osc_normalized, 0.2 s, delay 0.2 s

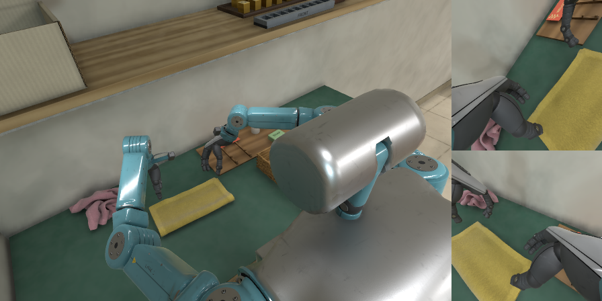R 599 -15 83, -41 44 -80, 91 16 -38, 59, tips 15 10 124, 21 84 125, 4 84 125. L 623 182 82, -36 9 -93, -90 24 37, 58, tips 15 -10 124, 21 -84 125, 4 -84 125. Base. Camera -37 298 794, 64 -38 -66, -55 -83 -6

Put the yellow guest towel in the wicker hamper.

[-0.039, 0.025, 0.016, -0.037, -0.088, 0.161, -0.35, 0.000, -0.007, 0.000, 0.000, 0.007, 0.000, 0.000, 0.006, 0.000, -0.003, -0.016, 0.033, -0.024, -0.074, -0.137, -0.38, 0.006, 0.011, 0.000, 0.000, -0.010, 0.000, 0.000, -0.009, 0.000, 0.000, 0.000, 0.000]
